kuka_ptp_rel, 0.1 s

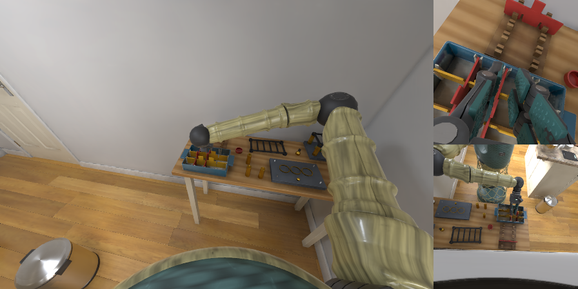R joints 101 33 72 119 53 85 106, 744 -52 122, 63 -17 -76, -24 -97 1, 19. Torso joints 592. Camera 134 -12 649, 75 -11 -65, -15 -99 0

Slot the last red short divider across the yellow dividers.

PTP_REL {A1 0.29, A2 1.49, A3 -0.32, A4 -0.51, A5 -0.35, A6 -3.73, A7 -4.63}
